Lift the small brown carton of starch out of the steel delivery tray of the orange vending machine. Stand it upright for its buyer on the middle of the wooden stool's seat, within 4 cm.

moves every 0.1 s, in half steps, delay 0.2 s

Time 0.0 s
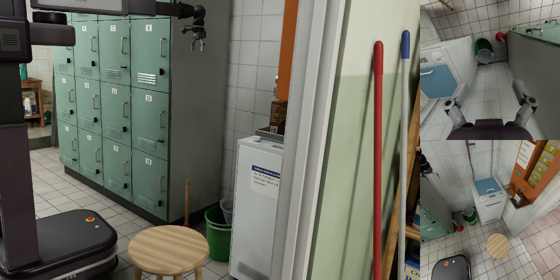C515 R481503712501600499435501576070e457454704

hold
R503500492501500499500
R508500476503500497500
R518500454506500495500
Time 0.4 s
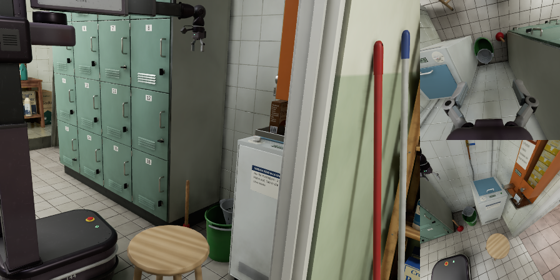C515 R481503712501600500435501576070e457454704

R526498433508498490500
R532498417509498489500
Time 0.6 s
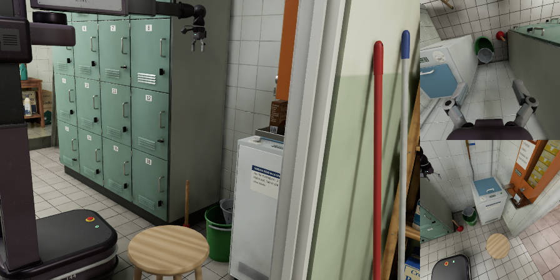C515 R483503708502600501435501576070e458454701

R534498407510500488500
R537496401512500486500
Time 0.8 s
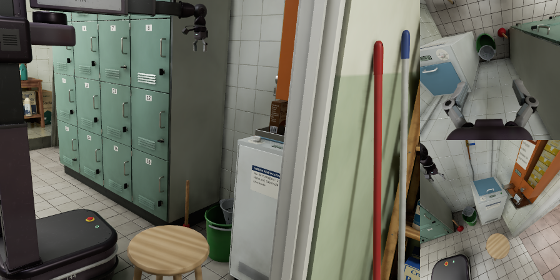C515 R486503700506600504434501575070e458454694

R537494398512498486500
R536494400511498485500
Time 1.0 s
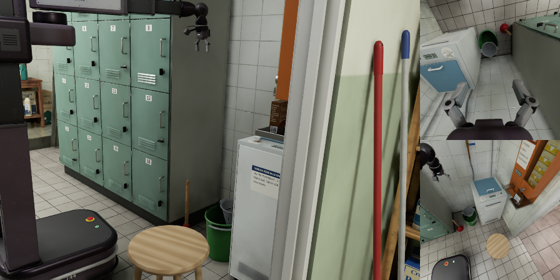C515 R490502690510599509434500575070e460454684

R536494400511500485500
R534492401512500486500
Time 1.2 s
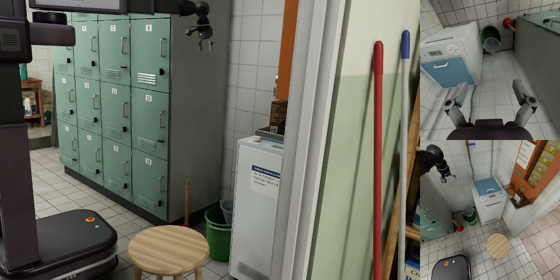C515 R494502678515598513433500575070e461454672

R536490400512498486500
R537488398512498486500
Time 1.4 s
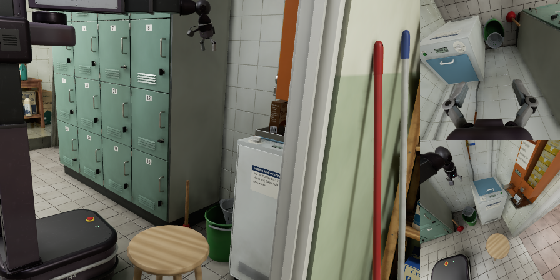C515 R497501668520596518433500575070e462454661

R536488400510500488500
R536488400510500488500
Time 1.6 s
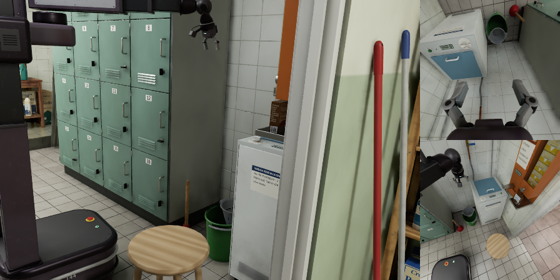C515 R501500657525594522433500574070e464454650

R536488403512498486500
R536488400512498486500
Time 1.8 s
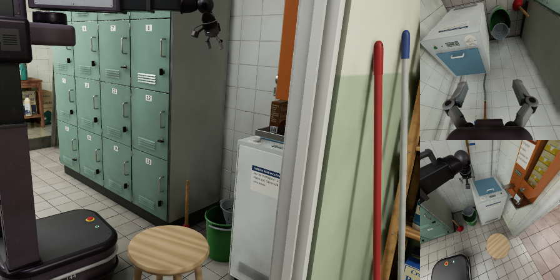C515 R505499646529592526433500574070e466454639

R536486400512500486500
R537484401512500486500
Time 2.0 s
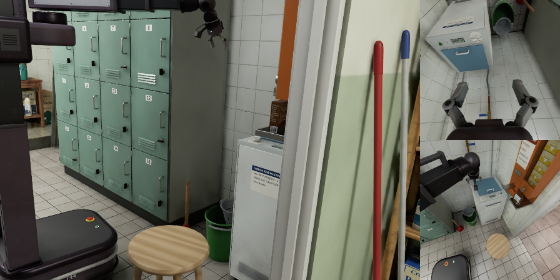C515 R509497635533589531432500573070e468454627

R536484403512498486500
R536482403512498486500
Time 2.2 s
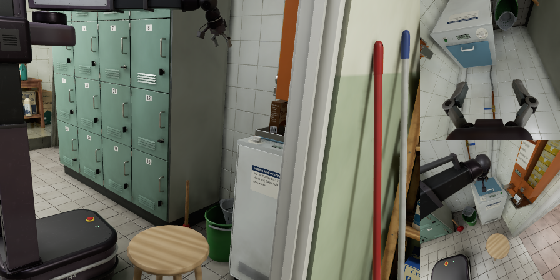C515 R513496624538586535432500573070e470454616

R536482400512500486500
R537482401510500488500
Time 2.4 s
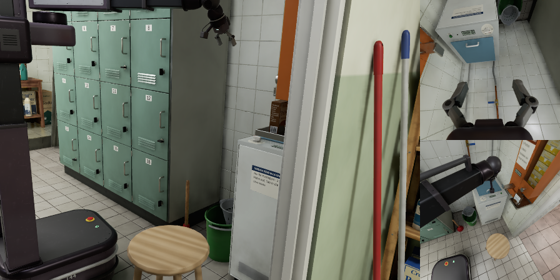C515 R517494613541582540431500572070e472454605

R537482401510498488500
R538480403510498488500
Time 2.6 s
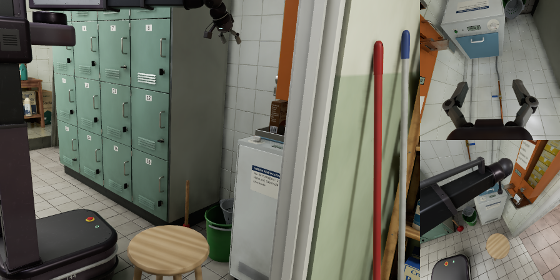C515 R521492602545578543431500572070e475454593

R538480403512500486500
R537478404510500488500
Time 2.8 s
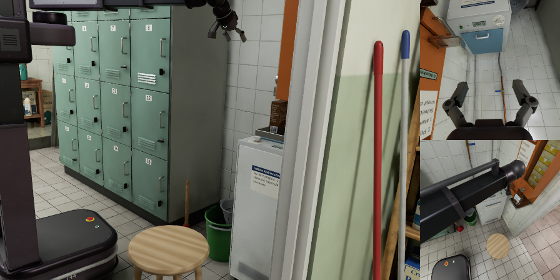C515 R525490591548574547430500572070e478454582

R538478403510498488500
R540480404512498489500
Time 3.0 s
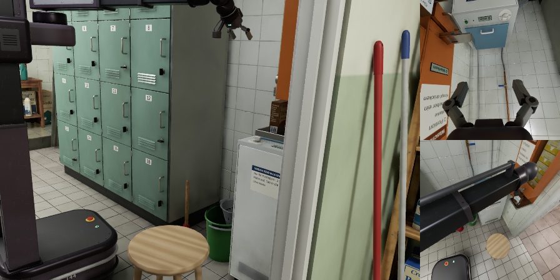C515 R529488581552570550430500572070e481454571

R543480404512500489500
R543480404512500489500
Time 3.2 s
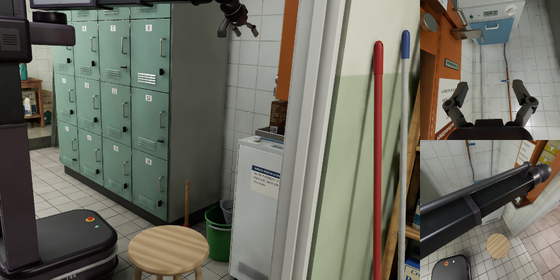C515 R533485570554565553430500571070e484454560

R543478404510500488500
R541480411510500488500
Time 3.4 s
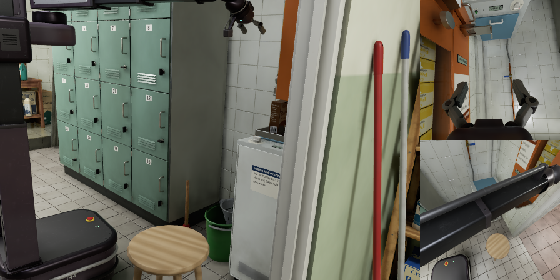C515 R538483560556561556430500571070e488454549

R538482417509498489500
R533486435507498493500
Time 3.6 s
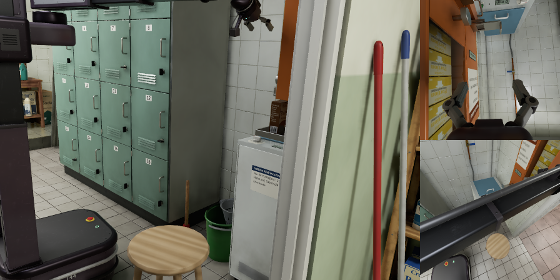C515 R542481549559556558429500571070e492454538

R525488453504500496500
R514494474
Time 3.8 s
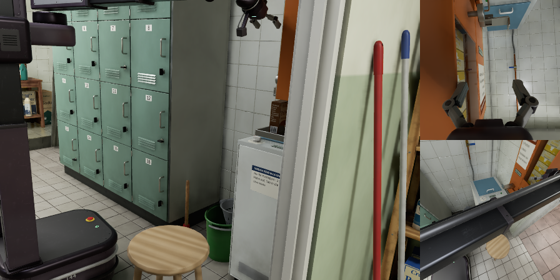C515 R546479541560552561429500570069e496454528

R505498490501500499500
hold
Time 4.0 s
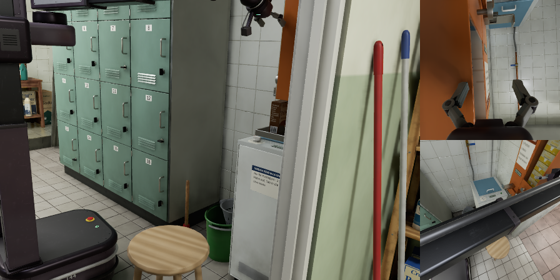C515 R549478536561550561429500570070e499454522

hold
hold
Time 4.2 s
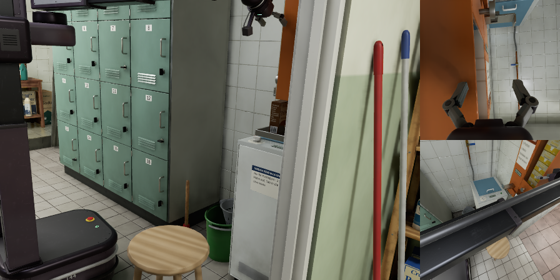C515 R549478536561550562429500570070e499454521

hold
R501506501e499506501
R501516501e499516501
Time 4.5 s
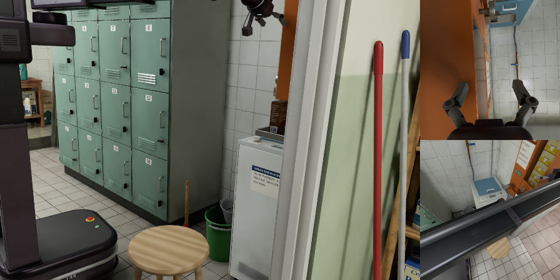C515 R549478536561550562429500570070e499454521

R500526500e499526501
R500532500e499532501
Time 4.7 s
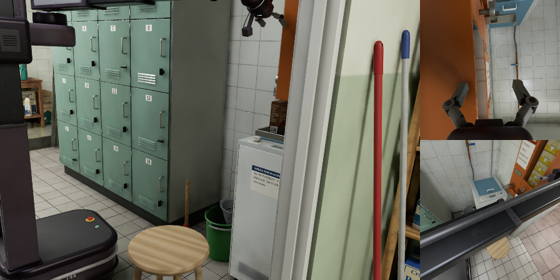C515 R549479536561550562429500570070e499454521

R500538500e499538501
R500546500e500542503
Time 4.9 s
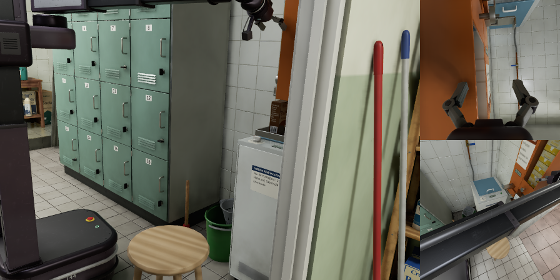C515 R549482536561550562429500570070e499457521

R500554500e500544503
R500558500e501544504
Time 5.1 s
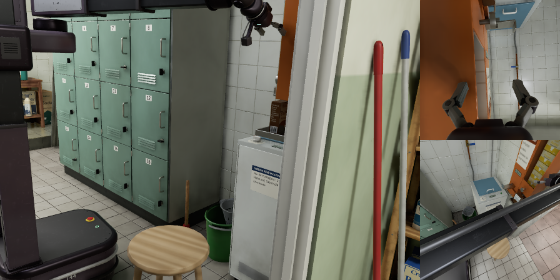C515 R549487536561550562429500570070e499461521

R501554501e500544503
R501552501e500544503
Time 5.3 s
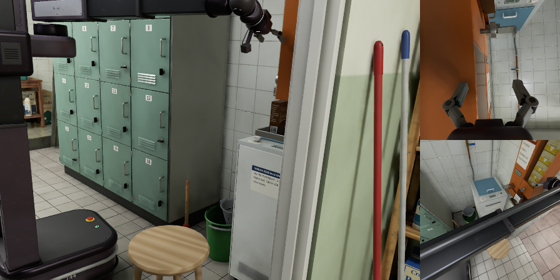C515 R549492536560551561429500570070e499466521

R500550500e499544501
R500552500e499544501
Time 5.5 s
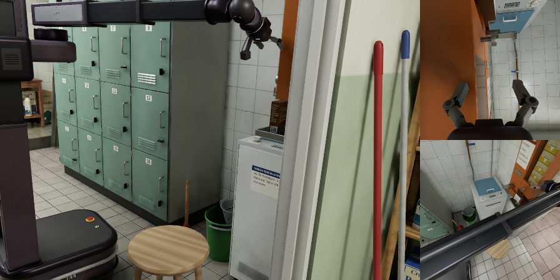C515 R549498536560551561429500570070e500471521

R500552500e499544501
R500550500e499544501
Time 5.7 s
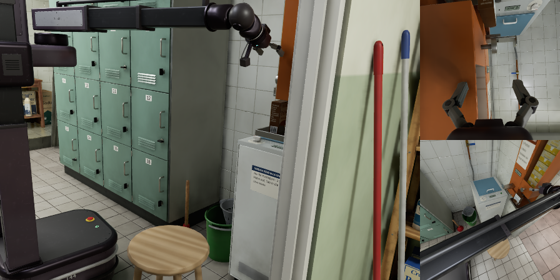C515 R549503536560551561429500570070e500476521

R500550500e499544501
R499552501e499544501
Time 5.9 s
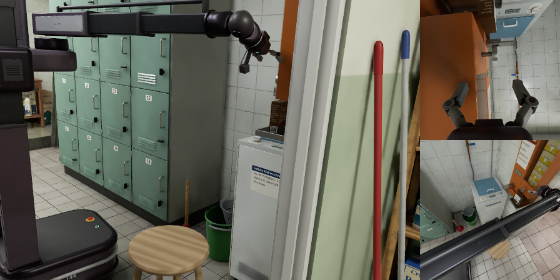C515 R549508536560552561429500570070e500481521

R499552501e500544503
R500552500e500544503
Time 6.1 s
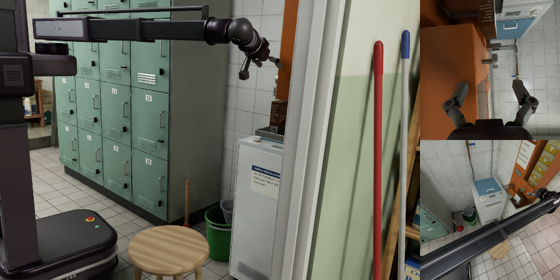C515 R549513536560551561429500570070e499486521

R500552500e501544501
R500552500e501544501
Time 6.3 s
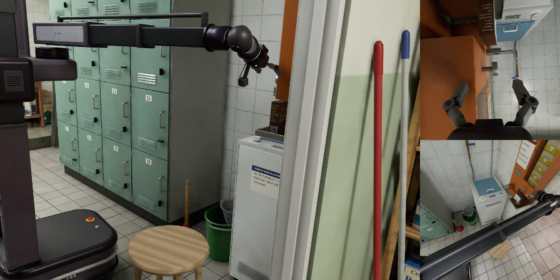C515 R549518536560552561429500570070e499491521

R501550501e501544501
R501550501e501544501
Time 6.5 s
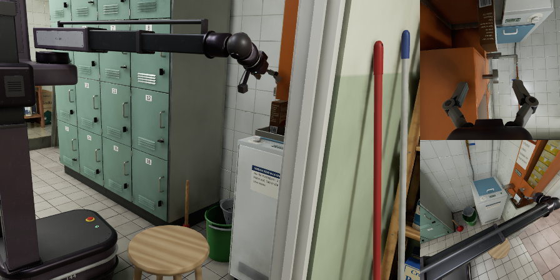C515 R549524536560552561429500570070e499499521

R500550500e500544500
R500552500e500544500
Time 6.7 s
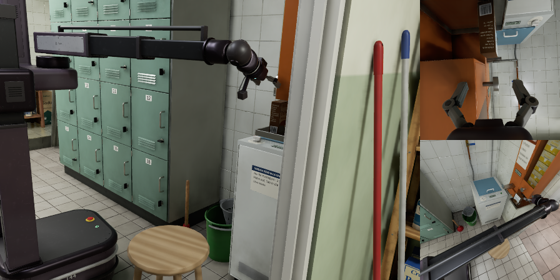C515 R549528536560552561429500570070e499501521

R500550500e500544500
R500550500e500544500
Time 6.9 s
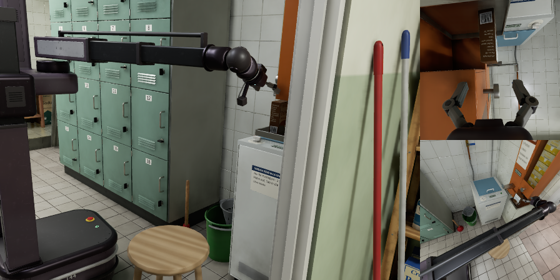C515 R549533536560551561429500570070e499506521

R500552500e500544500
R500550500e500544500
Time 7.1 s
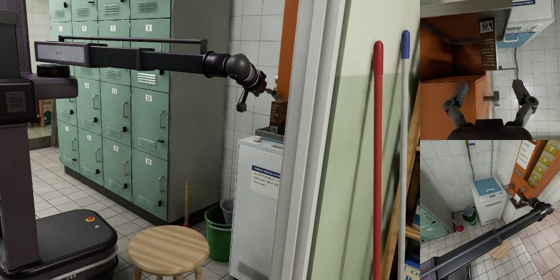C515 R549538536560551561429500570070e499511521

R500550500e500544500
R500550500e500544500
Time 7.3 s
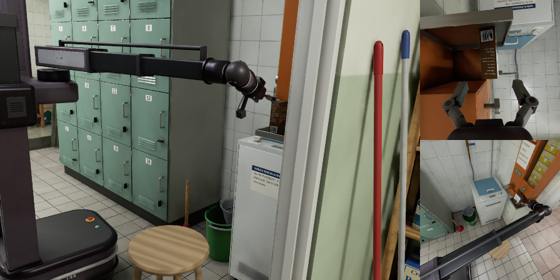C515 R549543536560551561429500570070e499516521

R500548500e500544500
R500542500e499544499
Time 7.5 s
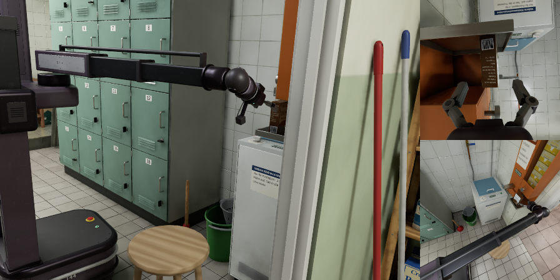C515 R549548536560551561429500570070e499521521

R500536500e497540500
R500526500e499528501
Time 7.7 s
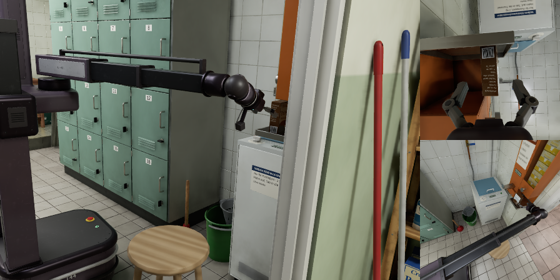C515 R549552536560551561429500570070e499526521

R500516500e500516500
R500506500
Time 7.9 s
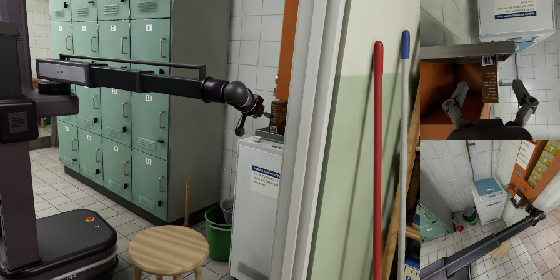C515 R549556536561550562429500570070e499531521

hold
hold
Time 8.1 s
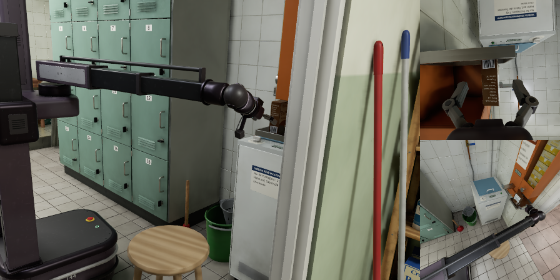C515 R549557536561550562429500570070e499533521

hold
R509502513
R521502526
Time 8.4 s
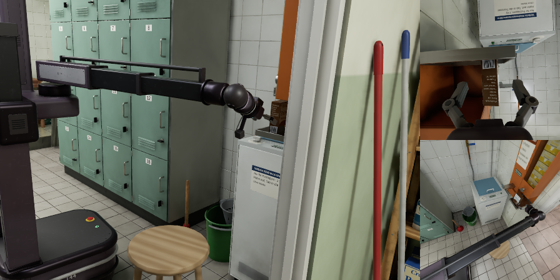C515 R549557536561550562429500570070e499533521

R535502541
R542502549
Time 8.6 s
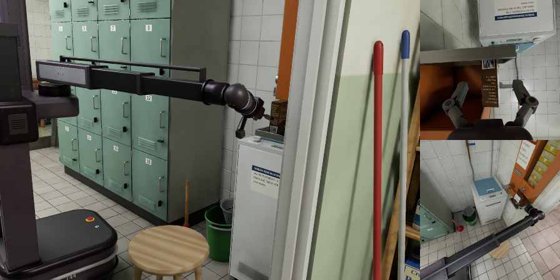C515 R550557537561550562429500570070e500533522

R540500544
R534500537
